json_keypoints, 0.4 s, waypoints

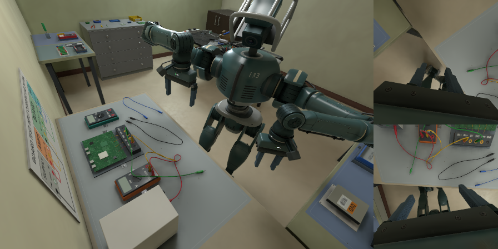R 396 -129 325, 0 0 -100, 0 -100 0, 110. L 386 261 202, 10 4 -99, 42 -91 1, 46. Base. Camera 877 231 709, -63 -41 -66, -59 80 6
{"right": {"points": [396.6, -128.8, 444.6, 396.6, -63.7, 324.7, 396.3, -193.7, 324.6]}, "left": {"points": [374.6, 256.6, 320.9, 400.2, 231.3, 201.8, 372.4, 290.9, 201.3]}, "base": [0.0, 0.0, 0.000]}

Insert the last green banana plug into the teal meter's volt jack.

{"right": {"points": [396.1, -129.6, 444.7, 396.2, -64.4, 324.9, 395.9, -194.4, 324.6]}, "left": {"points": [374.4, 255.6, 321.3, 400.0, 230.5, 202.1, 372.2, 290.1, 201.7]}, "base": [5.0, 44.0, 0.050]}
